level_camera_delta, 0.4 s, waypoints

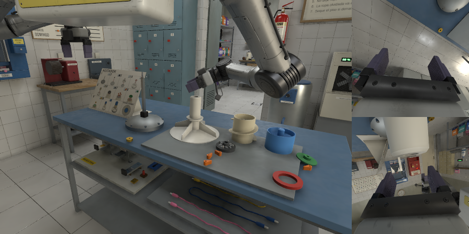R 67 164 910, -88 45 12, -13 1 -99, 74. L -417 28 887, 0 100 0, 96 0 -29, 94. Base. Camera 404, 0 33 95, 100 -1 0

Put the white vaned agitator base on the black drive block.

R530498487499492500500 L499500500500500500500 B500500500
